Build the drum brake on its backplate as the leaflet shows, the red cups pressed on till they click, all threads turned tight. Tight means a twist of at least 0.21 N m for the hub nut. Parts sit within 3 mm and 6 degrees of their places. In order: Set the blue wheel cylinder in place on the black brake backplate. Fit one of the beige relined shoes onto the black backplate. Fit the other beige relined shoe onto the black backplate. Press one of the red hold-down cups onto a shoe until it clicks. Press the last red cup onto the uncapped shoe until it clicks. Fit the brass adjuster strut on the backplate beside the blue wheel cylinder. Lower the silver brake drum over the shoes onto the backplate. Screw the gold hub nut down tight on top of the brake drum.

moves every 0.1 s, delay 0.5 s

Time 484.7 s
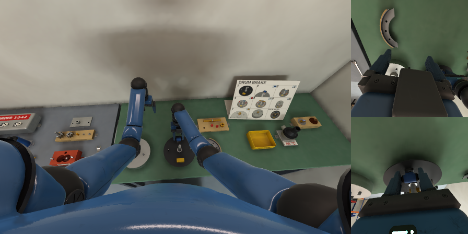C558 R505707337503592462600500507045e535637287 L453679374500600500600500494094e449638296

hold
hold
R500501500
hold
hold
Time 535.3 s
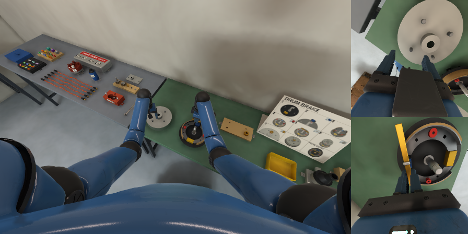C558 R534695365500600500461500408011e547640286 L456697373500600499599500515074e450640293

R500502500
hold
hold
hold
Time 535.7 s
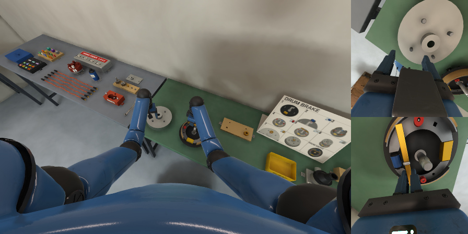C558 R529700362500600500456500410011e546641284 L456697373500600500599500515074e450640293

hold
hold
R500501500
R500503500
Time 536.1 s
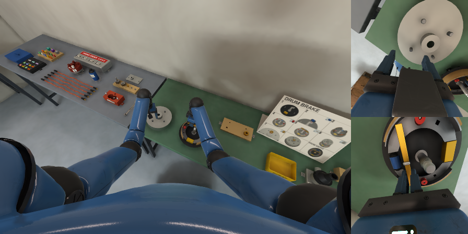C558 R528702362500600499456500410011e545641284 L456697373500600500599500515074e450640293

R500504500
R500505499
R500505499
R500505500
R500504500
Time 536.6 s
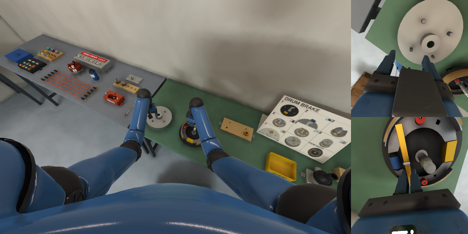C558 R528703362500600500456500410011e545641284 L456697373500600500599500515074e450640293

hold
hold
R500501499500500500510
R500501499500500500509
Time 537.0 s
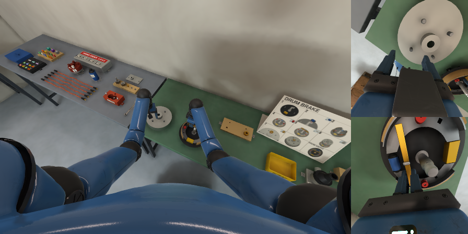C558 R528705362500600500456500410011e545641284 L456697373500600500599500515074e450640293

hold
hold
hold
hold
hold
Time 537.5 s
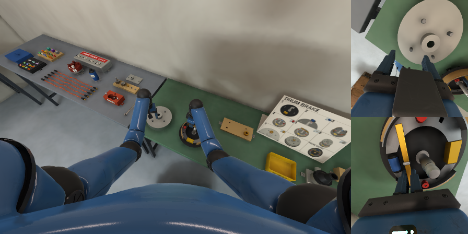C558 R528706362500600500456500410011e545641284 L456697373500600500599500515074e450640293

hold
R500486500 L509498507500503500500
R500470500500500500528 L518497515500507500500
R501459501 L523498519500510500500
R506456500 L523501520500511500500
R520463498500497500500 L519505516501508500500
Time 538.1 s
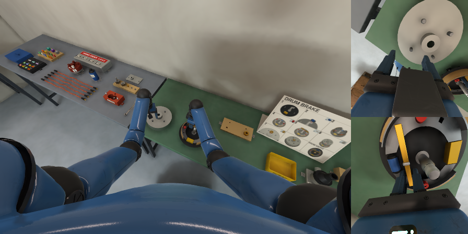C558 R528706362500600500456500410020e545641284 L456697373500600500599500515074e450640293

R535475496500494500500 L512509510501504500500
R544490494499491500500 L506509504
R548501494499489500500 L503506501
R550508494500487500500 L501504501
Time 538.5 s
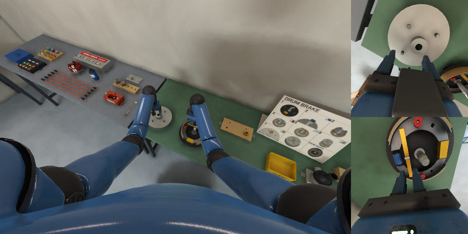C558 R529692362500600500456500410024e546641284 L464697379500600499600500503074e453636299

R550510495500486500500 L500502501
R549512495500486499500
R548513495500485499500
R548514494500485500500
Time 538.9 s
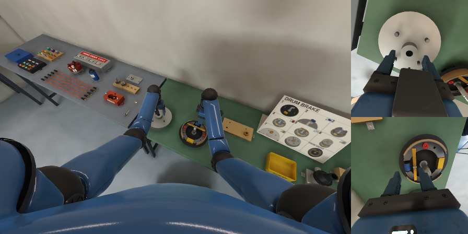C558 R545684360500600500466500406048e550642283 L469700383500600500600500497074e456632305

R548514495500485500500
R548514495500485499500 L500500499
R548515495501485499500
R547516495501486499500
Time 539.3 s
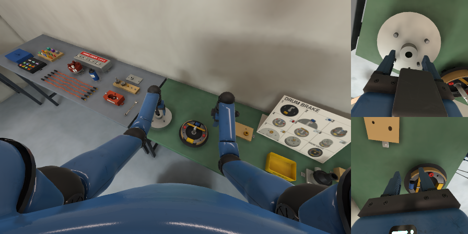C558 R567689358500600500487500401048e558644280 L469701384500600500600500497074e456631305

R547516495500487499500
R547516495500487500500
R546517495500488500500
R545517495501491499500
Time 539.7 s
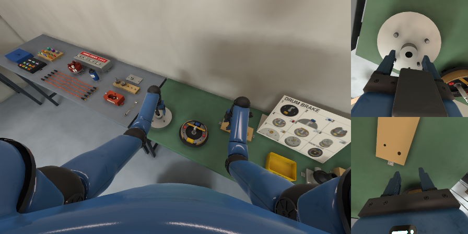C558 R588695356500600499510500401048e565643280 L469701384500600500600500498074e456631305

R542516495501494499500
R531514496500497500500
R519512498
R508507500
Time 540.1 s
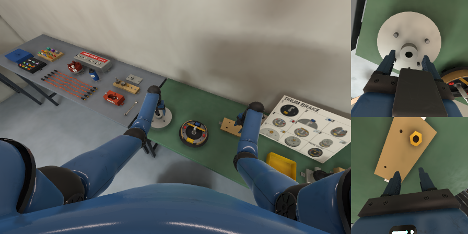C558 R610703354499600500530500405048e574641282 L469701384500600500600500498074e456631305

R502501500
R499499499500500499500
hold
hold
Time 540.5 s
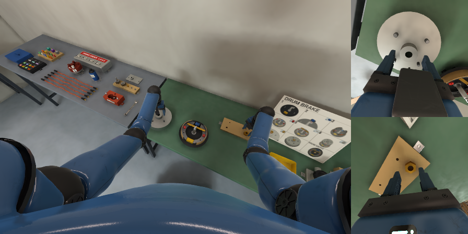C558 R625710352499600500538500407048e583636286 L469701384500600500600500498074e456631305

L499508500500501500500
L499516500
L499518500
L499515500
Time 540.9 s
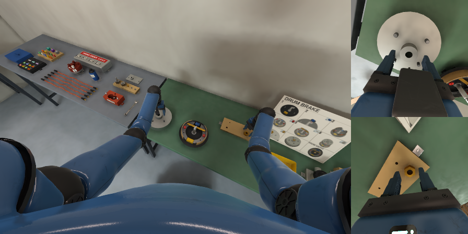C558 R627711352500600500538500407048e584635287 L469701384500600500600500498074e456631305

L499509500
L500502500
hold
L501499499500500500460
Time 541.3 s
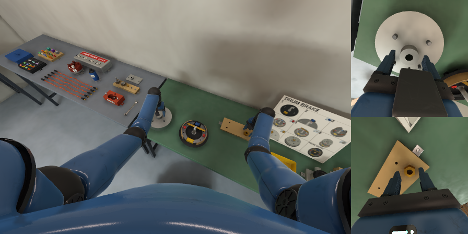C558 R627711352500600500538500407048e584635287 L468706384500600500600500497074e456631306

L500500499500500500460
L500501500500500500460
hold
hold
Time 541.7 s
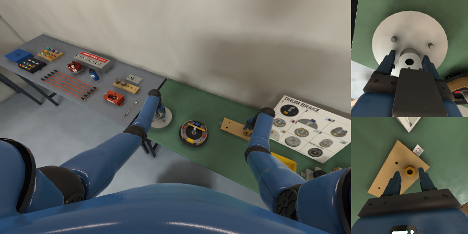C558 R627711352500600500538500407048e584635287 L468709384500600500600500497074e456630307

L500499500500500500460
L500499500500500500490
L500499500500500500490
L500499500500500500490
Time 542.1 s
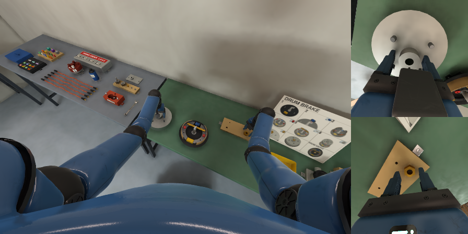C558 R627711352500600500538500407048e584635287 L468710384500600500600500497069e456630307

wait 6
L500498500
hold
hold
L501488499
L505477497
L516465493501502500500
L527456486501504500500
R501499498 L533455482500505500500
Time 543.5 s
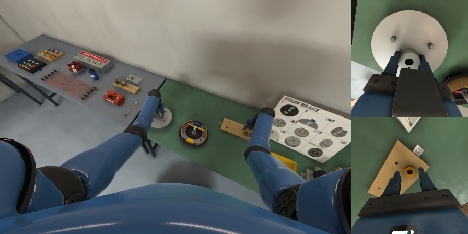C558 R627711352500600500538500407048e584635286 L469710383500600500600500497052e456630307

L535459481500506500500
L535462481500508500500
L536463481501509500500
L536464481501509500500
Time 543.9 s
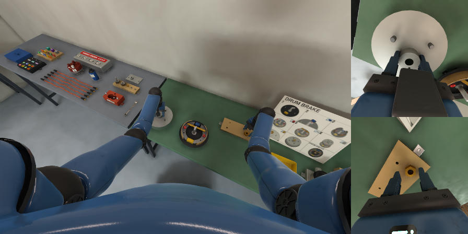C558 R627711351500600499538499407048e584635285 L472702381500600499600500496052e458632303

L537466480500509500500
L539469479500509499500
L541474478500510499500
L543484476500510500500
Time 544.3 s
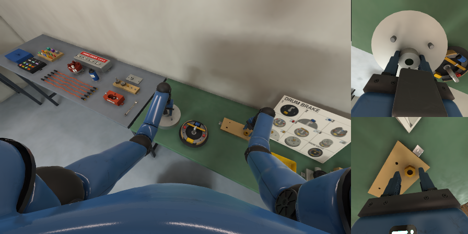C558 R627711352500600500538500407048e584635287 L486686374500600499599500486052e463635298

L545492476501509500500
L542497477500508500500
L538499479500507500500
L530501483500504499500
